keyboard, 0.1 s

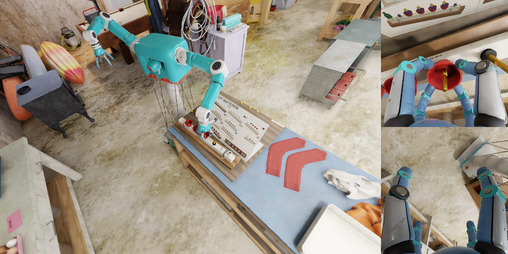R -809 612 1257, 0 100 -2, 81 -1 -58, 126, tips 0 -73 123, 72 0 123, 0 72 123, -72 0 123. L -25 910 648, -1 100 -1, 94 1 -34, 52, tips 0 32 123, 32 0 123, 0 -33 123, -33 0 123. Base. Camera 1849, -11 78 62, 99 14 0

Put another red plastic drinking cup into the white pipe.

L> x15 index 1 0 0 middle 0 -1 1 ring -1 0 0
